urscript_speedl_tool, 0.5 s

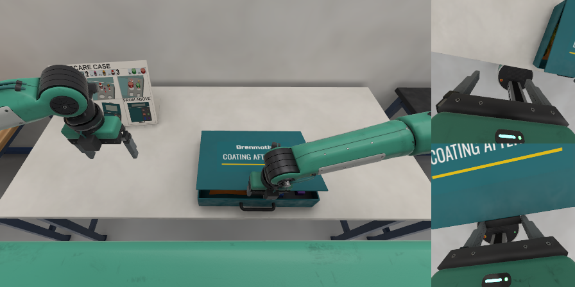R 154 630 252, 0 100 8, 100 0 -1, 80. L -272 452 289, 0 100 0, 100 0 1, 105. Base. Head 0 54. Camera 787, 0 82 58, 100 0 0

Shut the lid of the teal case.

speedl(in_tool([-0.028, 0.000, 0.121, 0.00, 0.12, 0.00]), a=5) # right
rq_move(84) # right
speedl(in_tool([0.000, -0.001, 0.000, 0.00, 0.00, 0.00]), a=5) # left
rq_move(12) # left
set_base([0.000, 0.000, 0.000])
set_head([0.00, 0.00])
